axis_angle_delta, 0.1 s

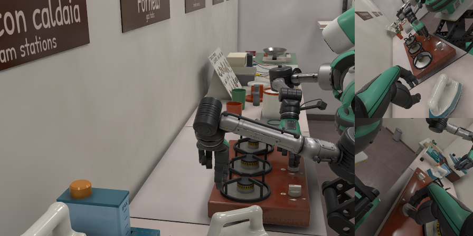R 277 78 92, 0 1 -100, -1 100 1, 7, tips 16 34 124, 24 56 125, 7 56 126, -10 43 56, -22 42 51. L 460 464 193, 1 -1 -100, -3 100 -1, 23, tips 15 -28 125, 24 -66 126, 6 -65 125, -10 -40 66, -22 -39 60. Base. Camera 327 1400 644, 23 -93 -29, -97 -23 -3

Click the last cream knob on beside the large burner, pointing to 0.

right position: 0.0 -0.1 0.1; rotation: -0.17 0.99 0.00 0.5; gripper: 0.0; thumb: 0.1 1.8 -0.6; index: -0.2 -0.8 -0.3; middle: -0.1 -0.9 -0.4; ring: 0.0 -0.1 0.0; little: 0.1 -0.1 0.1
left position: 0.1 0.0 -0.1; rotation: -0.17 0.96 0.23 0.1; thumb: 0.0 0.0 0.0; index: 0.0 0.0 0.0; middle: 0.0 0.0 0.0; ring: 0.0 0.0 -0.1; little: 0.0 0.0 0.0
